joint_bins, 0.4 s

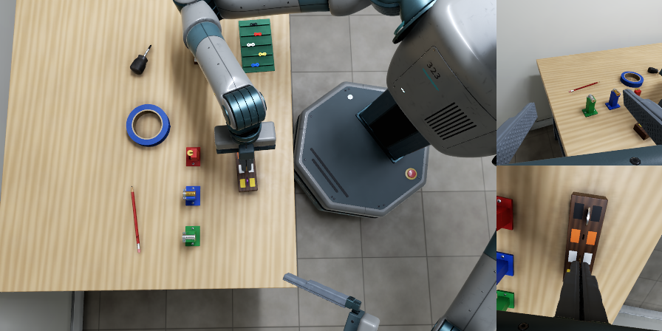R joints 60 43 -56 131 75 -98 19, 495 -152 71, 15 24 -96, -86 52 -1, 1. L joints 45 32 -11 121 -103 81 6, 627 137 277, 49 -78 -40, -79 -59 17, 128. Torso joints 627. Camera 580 -37 1036, -9 -11 -99, -81 59 1

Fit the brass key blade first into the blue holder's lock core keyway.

160 116 99 126 131 111 123 1 128 128 128 128 128 128 128 255 128
